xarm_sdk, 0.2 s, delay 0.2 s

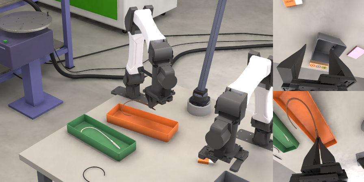R 229 -101 108, 1 0 -100, -95 30 0, 5. L 397 294 114, 3 -1 -100, 0 100 -1, 75. Camera 1510 680 1055, -72 -48 -51, -56 83 1
right.set_servo_cartesian([229.4, -100.6, 108.2, -179.7, 0.2, -107.5])
right.set_gripper_position(52)
left.set_servo_cartesian([396.8, 293.7, 114.0, -179.7, 1.8, -179.7])
left.set_gripper_position(850)

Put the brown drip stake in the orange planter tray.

right.set_servo_cartesian([222.7, -96.7, 105.6, -179.7, 0.2, -109.3])
right.set_gripper_position(17)
left.set_servo_cartesian([396.8, 293.6, 114.0, -179.7, 1.8, -179.8])
